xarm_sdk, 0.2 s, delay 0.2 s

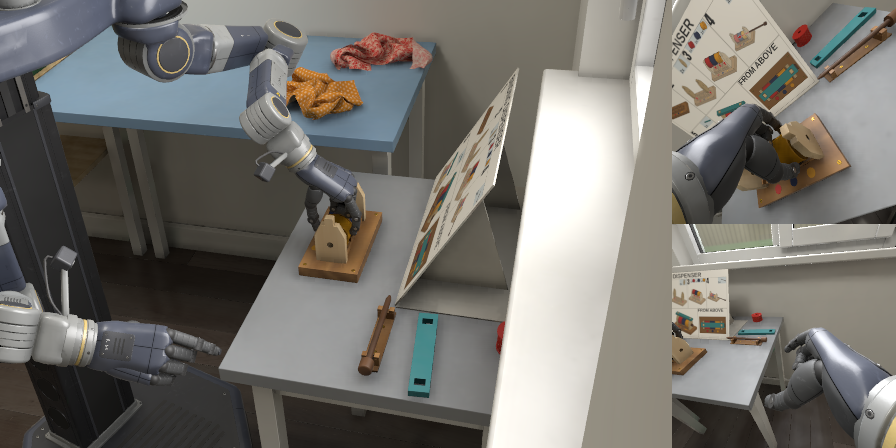R 406 -161 134, 7 70 -71, 97 11 20, 53, tips 15 0 124, 15 93 125, 6 43 74, -10 41 66, -21 40 59. L 397 255 72, -1 6 -100, -96 -27 0, 34, tips 15 -12 125, 15 -78 125, 6 -45 63, -10 -43 56, -22 -41 51. Base. Camera 1034 -723 895, -45 69 -57, 86 51 -5
right.set_servo_cartesian([406.1, -160.8, 134.4, 164.3, -42.4, 107.3])
right.set_gripper_position(472)
right.move_thumb(14.7, 0.0, 124.4)
right.move_index(14.8, 93.3, 125.4)
right.move_middle(6.3, 43.3, 74.0)
right.move_ring(-9.6, 40.5, 65.7)
right.move_little(-21.0, 39.5, 58.9)
left.set_servo_cartesian([397.3, 255.3, 72.5, -179.9, 3.3, -74.3])
left.set_gripper_position(303)
left.move_thumb(15.0, -12.2, 124.5)
left.move_index(14.8, -78.0, 125.2)
left.move_middle(6.1, -44.9, 62.6)
left.move_ring(-10.3, -42.8, 55.7)
left.move_little(-21.9, -41.3, 51.0)
base.move(0.0, 0.0, 0.0)

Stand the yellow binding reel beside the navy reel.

right.set_servo_cartesian([405.9, -160.7, 134.6, 164.2, -42.5, 107.3])
right.set_gripper_position(471)
right.move_thumb(14.8, -0.4, 124.4)
right.move_index(14.9, 92.8, 125.4)
right.move_middle(6.3, 43.7, 73.4)
right.move_ring(-9.7, 40.5, 65.3)
right.move_little(-20.7, 39.6, 59.0)
left.set_servo_cartesian([397.5, 253.8, 66.2, -180.0, 4.8, -74.3])
left.set_gripper_position(170)
left.move_thumb(16.3, -30.2, 122.5)
left.move_index(16.9, -61.8, 122.5)
left.move_middle(6.1, -44.9, 62.5)
left.move_ring(-10.7, -42.2, 56.0)
left.move_little(-21.3, -40.6, 51.1)
base.move(-0.1, 0.0, 0.0)
